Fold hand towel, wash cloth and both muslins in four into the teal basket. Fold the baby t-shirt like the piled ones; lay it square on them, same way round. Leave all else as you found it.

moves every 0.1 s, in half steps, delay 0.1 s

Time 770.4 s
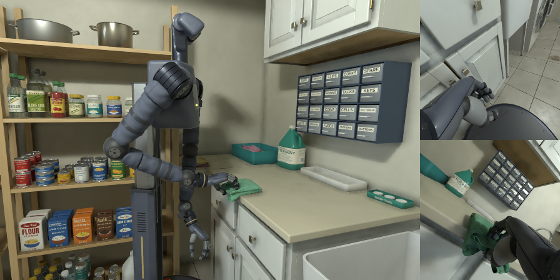C508 R527594518565574518571433520026t515532623i521570625m504574625r487569621l472570609e414539477 L489668506483593467404492528024t515473624i521433625m504433625r488433622l472431609e476560579

Rm500500501
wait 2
R502500502r500498500l500499500
R504498501t500503499i500497499m500498499
R506498501t500508498i500495499m500497499
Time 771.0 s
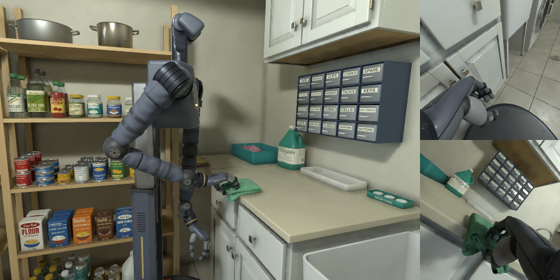C508 R527594518565574518571433520030t515528624i521570626m504575626r487568622l472569609e414539477 L489668506483593467404493528024t515473624i521433625m504433625r488433622l472431609e476560579

R506496501t501513497i499493499m500496499
R506496503
R504498501i500495499m500497500r500499500l500499500
R504498501t500504499i500495499m500497500r500498500l500498500
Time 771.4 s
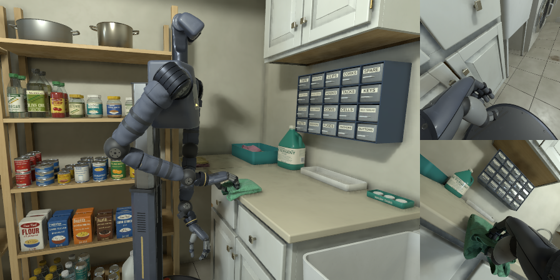C508 R529593518565574518572433520014t516539621i520565625m504571625r487567621l472569609e414539478 L489668506483593467404493528024t515473624i521433625m504433625r488433622l472431609e476560579

R504496501m500497500r500497500l500497500
R506496501t500504499i500496499
R506496501i500496499m500498499r500498500l500498500
R506496501i500496499m500498499
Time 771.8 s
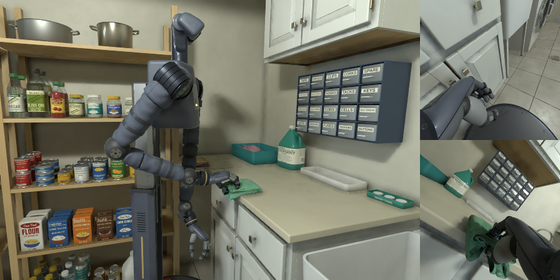C508 R530592518565574517572433520009t516541621i521563624m504568625r487564621l472566609e414539478 L489668506483593467404493528024t515473624i521433625m504433625r488433622l472431609e476560579

R504496501t500503499l500499500
Ri500496499r500499500l500499500
hold
Rm500499500
Rt501504499
hold
Rm500499500r500499500l500499500
Ri500495499
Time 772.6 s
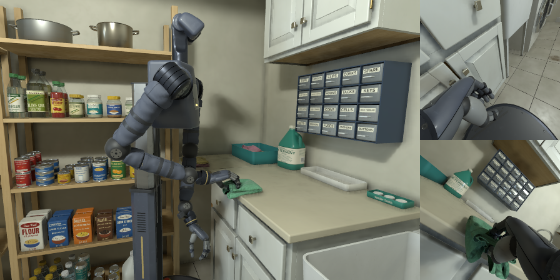C508 R530592519565574518572433520007t516542621i521562625m504566624r487562622l472564609e415539478 L489668506483593467404493528024t515473624i521433625m504433625r488433622l472431609e476560579

Rm500498500
hold
Rt500504499r500499500
Rl500499500
Rt500505499
Ri499495499m500498500r500499500e499496512
R502500500e499494520
Rt500506498i499494498r500498500l500499500e497494523
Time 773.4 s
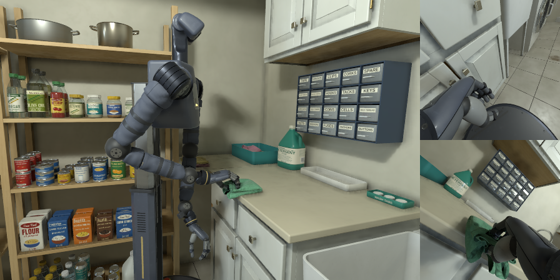C508 R530592519565574518572433520007t516542622i521562625m504565625r487562622l472563609e415539479 L489668506483593467404492528024t515473624i521433625m504433625r488433622l472431609e476560578

Ri500493498m500498499e497494523
Rl500499500e499492522
R502498500e498492518
R504488501500500502500
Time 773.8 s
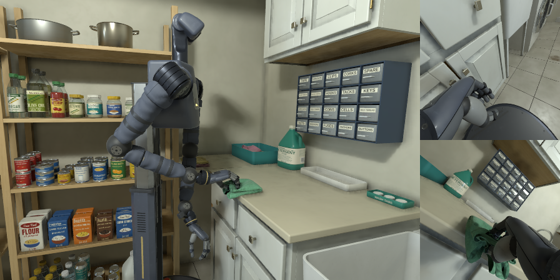C508 R530592519565574518572433520006t516542622i521562625m504564624r487560622l472562609e414538484 L489668506483593467404492528024t515473624i521433625m504433625r488433622l472431609e476560578

R506474501499500506500
R508466503499500506500
R512464502499500506500
R517462504497500508500
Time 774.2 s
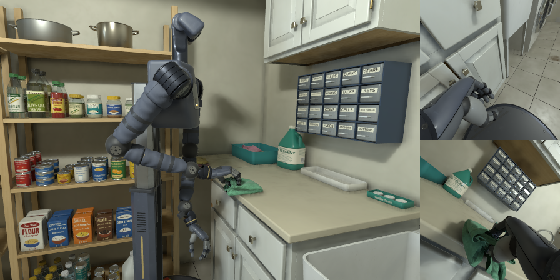C508 R532586519562577517574436520006t516542622i521562625m504564624r487560622l472562609e413537483 L489668506483593467404492528024t515473624i521433625m504433625r488433622l472431609e476560578

R519460504497500510500
R523458503498500512500e527528456
R525458503496500515500e539536455
R529458502496500517500e548538468
